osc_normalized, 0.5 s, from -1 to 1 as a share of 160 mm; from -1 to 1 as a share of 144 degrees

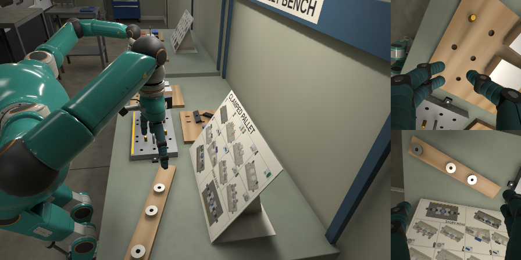R 361 -409 260, 0 0 -100, 0 100 0, 126, tips 0 -75 146, 12 74 147, -12 74 147. L 475 335 123, 0 0 -100, 97 25 0, 30, tips 0 24 146, 12 -23 147, -12 -23 146. Base. Camera 235 -921 663, 35 75 -56, 92 -40 3

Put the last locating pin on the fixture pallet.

[0.003, -0.001, 0.002, 0.000, 0.000, 0.000, -1.00, 0.000, 0.000, 0.000, 0.000, 0.000, 0.000, 0.000, 0.000, 0.000, 0.057, 0.489, -0.292, 0.002, -0.001, 0.102, 0.52, 0.000, 0.000, 0.000, 0.000, 0.000, 0.000, 0.000, 0.000, 0.000, 0.000, 0.000, 0.000]
